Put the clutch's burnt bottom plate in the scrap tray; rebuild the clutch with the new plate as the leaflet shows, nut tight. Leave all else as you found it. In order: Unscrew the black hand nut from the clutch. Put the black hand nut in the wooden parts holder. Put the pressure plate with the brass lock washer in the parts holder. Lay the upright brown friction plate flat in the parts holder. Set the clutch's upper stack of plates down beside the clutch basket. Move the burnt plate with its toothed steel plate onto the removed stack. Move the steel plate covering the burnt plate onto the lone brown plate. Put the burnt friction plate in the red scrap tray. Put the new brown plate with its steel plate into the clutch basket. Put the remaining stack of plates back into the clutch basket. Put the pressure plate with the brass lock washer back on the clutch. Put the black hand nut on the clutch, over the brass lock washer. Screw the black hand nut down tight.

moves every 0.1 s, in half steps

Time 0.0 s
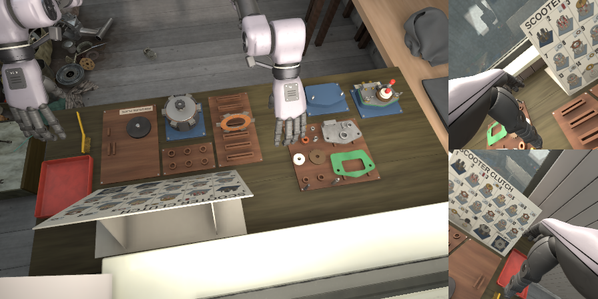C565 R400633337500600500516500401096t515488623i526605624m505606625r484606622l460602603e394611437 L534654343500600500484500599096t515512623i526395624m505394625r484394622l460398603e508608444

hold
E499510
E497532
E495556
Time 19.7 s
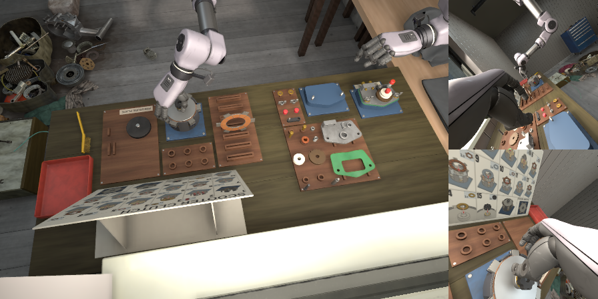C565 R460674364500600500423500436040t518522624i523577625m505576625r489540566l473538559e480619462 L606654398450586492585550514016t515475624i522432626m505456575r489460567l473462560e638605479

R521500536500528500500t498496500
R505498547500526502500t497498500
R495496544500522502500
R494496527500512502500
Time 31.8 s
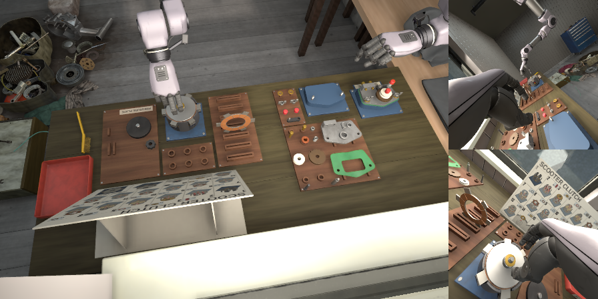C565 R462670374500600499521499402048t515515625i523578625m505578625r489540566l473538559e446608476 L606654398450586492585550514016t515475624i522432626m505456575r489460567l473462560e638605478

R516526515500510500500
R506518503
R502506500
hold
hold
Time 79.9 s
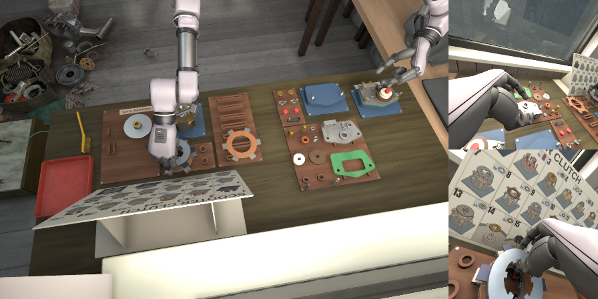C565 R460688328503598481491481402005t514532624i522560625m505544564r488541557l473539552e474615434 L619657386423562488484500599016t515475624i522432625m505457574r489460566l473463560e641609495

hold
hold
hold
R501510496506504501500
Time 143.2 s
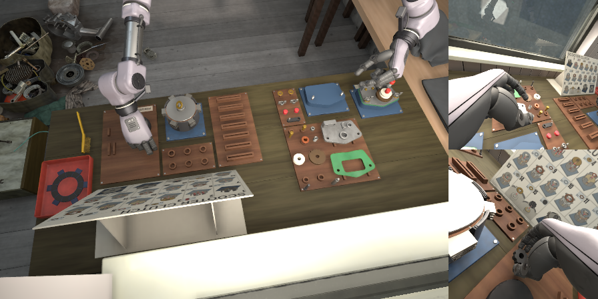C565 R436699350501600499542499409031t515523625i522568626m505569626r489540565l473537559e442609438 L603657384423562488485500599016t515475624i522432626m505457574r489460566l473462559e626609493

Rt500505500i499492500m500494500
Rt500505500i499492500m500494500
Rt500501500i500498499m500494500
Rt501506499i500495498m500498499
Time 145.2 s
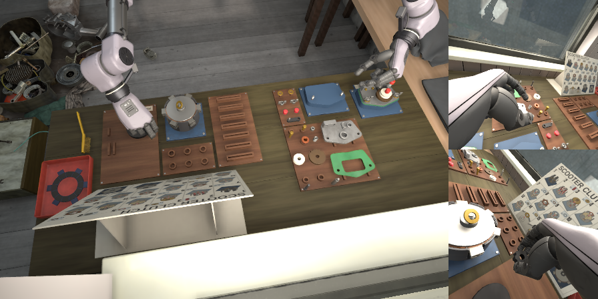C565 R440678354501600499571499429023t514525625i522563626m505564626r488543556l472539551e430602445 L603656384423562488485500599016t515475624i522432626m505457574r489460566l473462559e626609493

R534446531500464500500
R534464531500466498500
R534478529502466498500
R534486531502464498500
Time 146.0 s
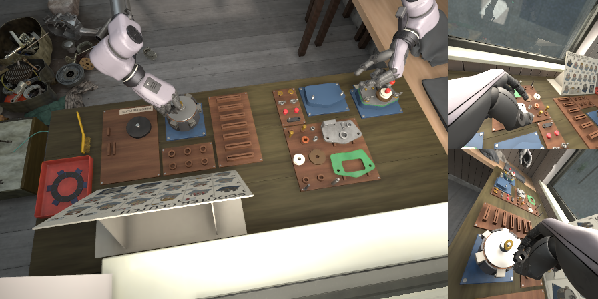C565 R456670369501600499597499475023t514525625i522563626m505564626r488543556l472539551e427600450 L603656384423562488485500599016t515475624i522432626m505457574r489460566l473462559e626609493

R539502536502466500500
R532502529502472500500
R523502520500480498500
R513500510500490498500
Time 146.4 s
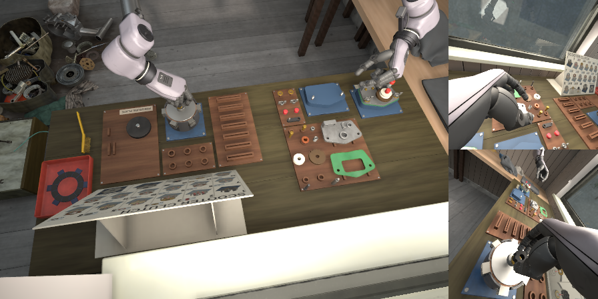C565 R463671374502600499600498493023t514525625i522563626m505564626r488543556l472539551e431604451 L603656384423562488485500599016t515475624i522432626m505457574r489460566l473462559e626609493

hold
hold
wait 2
R502506502502500500500
R502510502
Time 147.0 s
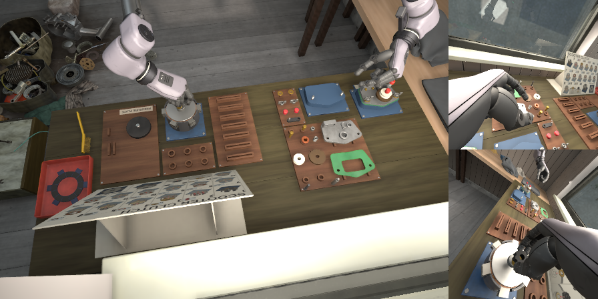C565 R463671375502600500600498494023t514525625i522563626m505564626r488543556l472539551e432604451 L603657384423562488485500599016t515475624i522432626m505457574r489460566l473462559e626609493

R504512503502500500500
R502510500
hold
hold
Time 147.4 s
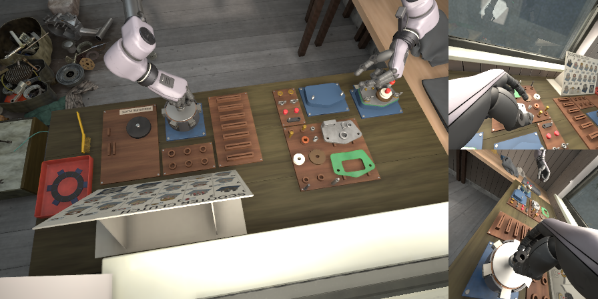C565 R463672375502600501600498494023t514525625i522562626m505563625r488543556l472539551e433605450 L603657384423562488485500599016t515475624i522432626m505457574r489460566l473462559e626609493

R500508502500544500500
R502510500500586500500
R501510506500602500500
R501508504500606500500i499490497l500501500
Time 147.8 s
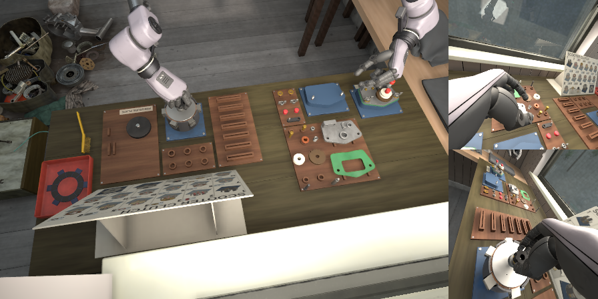C565 R463672374501600500584499446023t514525625i522562625m505563625r488543556l472539551e432603462 L602657384423562488485500599016t515475624i522432626m505457574r489460566l473462559e626609493

R502508502500604500500
R502506498498606500500
R502506500498606500500
R502504502500606502500
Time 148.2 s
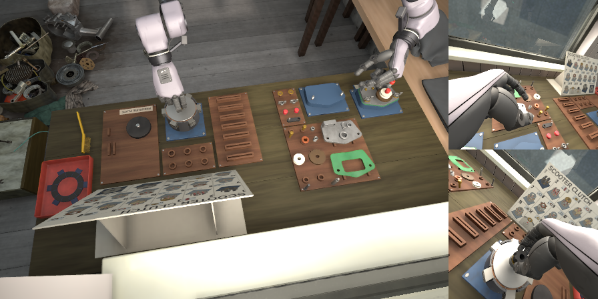C565 R463673374502600500532499405023t515525625i522563626m505564625r488543556l472540551e450609477 L603657384423562488485500599016t515475624i522432626m505457574r489460566l473462559e626609493

R498500500500606502500
R500500500500606502500
R498500500500604502500
R498500500500606502500
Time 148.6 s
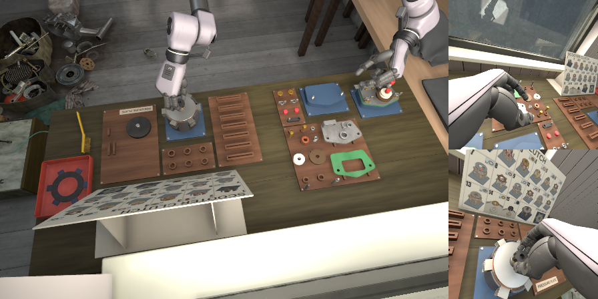C565 R463673374501600499448499414023t515525625i522563626m505564626r488543556l472540551e475615477 L603656384423562488485500599016t515475624i522432626m505457574r489460566l473462559e626609493

R498500500500606502500
R498500500502608502500
R498500502502604502500
R498500502502606502500
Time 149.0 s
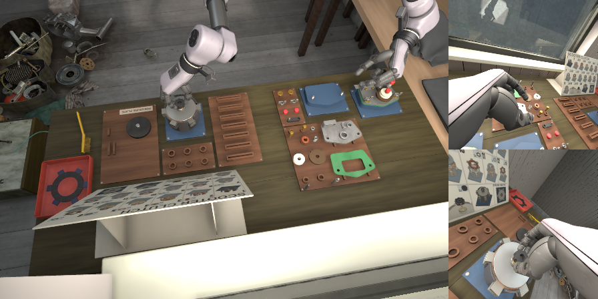C565 R462674374500600498403499476023t514525625i522563626m505564626r488543556l472540551e488619462 L603656384423562488485500599016t515475624i522432626m505457574r489460566l473462559e626609493

R498500502502606500500
R498500502502598500500
R500496502502560500500
R500494500502522500500
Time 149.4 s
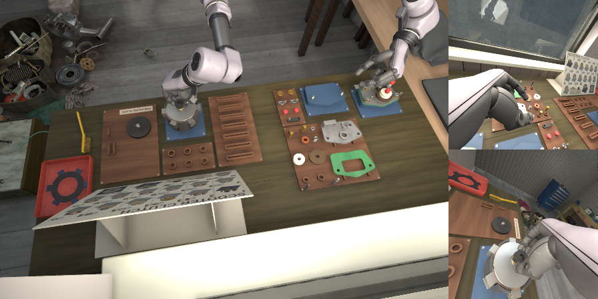C565 R462673374499600499408499539023t514525625i522563626m505564626r488543556l472540551e489619446 L603656384423562488485500599016t515475624i522432626m505457574r489460566l473462559e626609493

hold
hold
R500496500500496500500t501515496i499491497m500493497
R500498500500494500500t500505499i500497499m500498499
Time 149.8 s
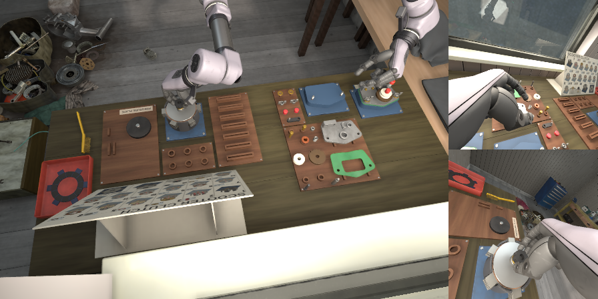C565 R462673374498600500409499541023t515525625i522563626m505564626r488543556l472540551e489619445 L603656384423562488485500599016t515475624i522432626m505457574r489460566l473462559e626609493

R500498500500492500500t500499500i500501500m500501500
R496500499500490500500
R479504495500482498500t500499500i500501500m500501500
R459506490501474496500m500501500
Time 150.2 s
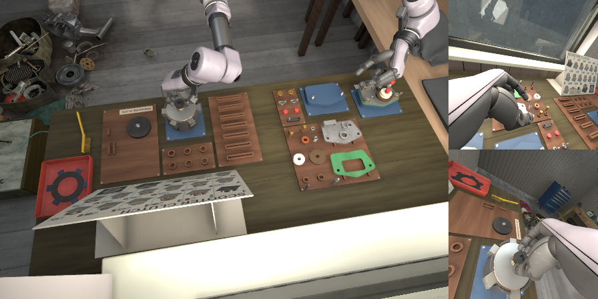C565 R461674373499600500405499532029t514521625i522565626m505566626r488543556l472540551e488619447 L603656384423562488485500599016t515475624i522432626m505457574r489460566l473462559e626609493

R453504489500470498500t500500499i500503500m500503500
R458504494500470500500t500502499i501507500m500506500r500499503l500499502
R467504507500468500500t499501499i501511500m500509500r500498506l501498505
R476502515500468500500t497499499m500508500r500497507l501498506
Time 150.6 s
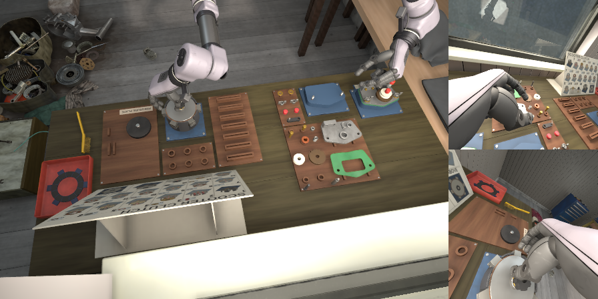C565 R453674371500600499401501511040t519517625i523572626m505572626r488541559l473539553e480620451 L603656384423562488485500599016t515475624i522432626m505457574r489460566l473462559e626609493

R485502522502468500500i501505499r500499505l500499505
R498504524502470500500t494496499r500500504l500500503
R513504524500468500500t494494500l500500502
R524506518500470500500t495492500r500500502
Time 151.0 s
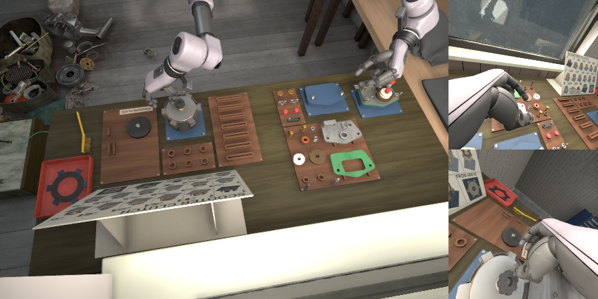C565 R451674375500600500401500488040t515522623i523577625m505577626r489540565l473538558e478619460 L602657384423562488485500599016t515475624i522432626m505457574r489460566l473462559e626609493

R533506507500470500500t497490501
R537504495498470500500t500489501
R535502483498468500500t502491501
R528500474500470500500t505495501
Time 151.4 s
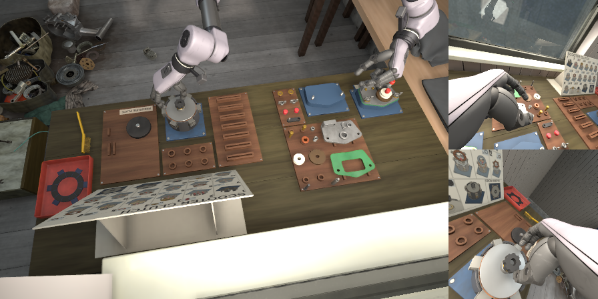C565 R457675375500600500406500466050t510511624i523577625m505577626r489540566l473538559e482619465 L603657384423562488485500599016t515475624i522432626m505457574r489460566l473462559e626609493

R517500466500470500500
R507500465498470498500t505501500
R495500469500470500500t502504500
R486498472500470500500t502507500
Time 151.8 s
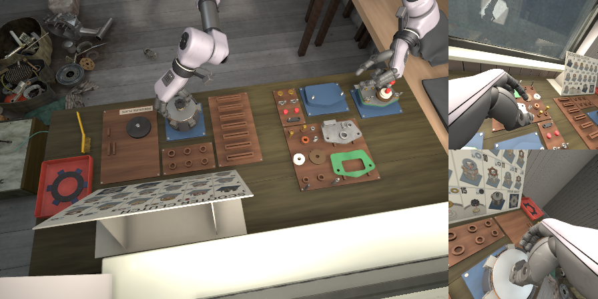C565 R460675368500600500416500446055t516507624i523577625m505577626r489540566l473538559e481619463 L603657384423562488485500599016t515475624i522432626m505457574r489460566l473462559e626609493

R477498476498470500500t500509500
R473500490498470500500t499510500
R475502504500470500500t497508500
R479502517502470500500t494505499
